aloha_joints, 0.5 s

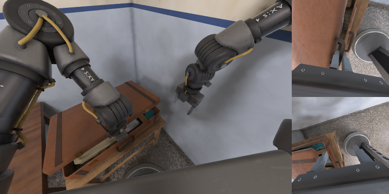R joints 138 25 -146 136 -40 12 69, 394 -247 337, 0 1 -100, -90 -43 0, 81. L joints 113 -9 -122 139 -63 -12 170, 343 98 243, 22 11 -97, -84 -48 -24, 10. Torso joints 719. Base. Head -9 49. Camera 128 -12 752, 65 -10 -75, -15 -99 0
[1.979, -0.152, -2.137, 2.428, -1.092, -0.216, 2.966, 0.09, 2.408, 0.439, -2.542, 2.366, -0.703, 0.208, 1.200, 0.73, 0.719, 0.000, 0.000, 0.000, -0.150, 0.851]

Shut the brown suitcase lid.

[1.804, -0.153, -2.190, 2.356, -1.126, -0.314, 2.914, 0.06, 2.406, 0.438, -2.542, 2.364, -0.703, 0.208, 1.201, 0.73, 0.719, 0.000, 0.000, 0.000, -0.150, 0.851]
